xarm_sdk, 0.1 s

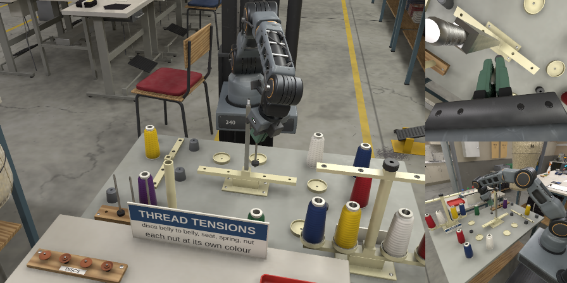R 546 56 993, -35 -30 -89, -63 78 -1, 5. Camera 1496 58 1566, -84 -11 -53, -12 99 -2
arm.set_servo_cartesian([545.6, 56.3, 992.6, -179.1, -27.3, -141.4])
arm.set_gripper_position(44)

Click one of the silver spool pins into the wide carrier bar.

arm.set_servo_cartesian([523.7, 79.8, 963.0, -179.8, -27.2, -148.2])
arm.set_gripper_position(0)
